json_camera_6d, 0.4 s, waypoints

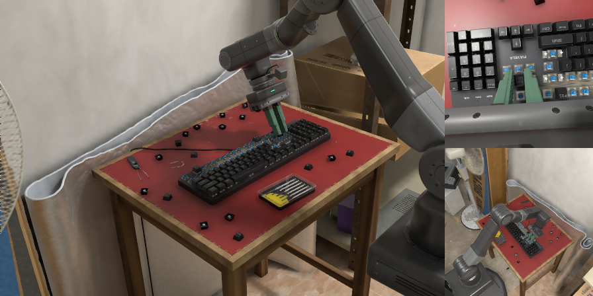R 156 -50 1425, 35 93 12, -74 36 -57, 15. Base. Camera 710, -5 -87 -49
{"arm": {"position": [0.156, -0.050, 1.425], "rotation": [0.572, -0.113, -0.812, -0.740, 0.356, -0.571], "gripper": 0.015}, "base": [0.000, 0.000, 0.000]}

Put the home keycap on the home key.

{"arm": {"position": [0.156, -0.050, 1.424], "rotation": [0.571, -0.114, -0.813, -0.740, 0.356, -0.570], "gripper": 0.030}, "base": [0.000, 0.000, 0.000]}
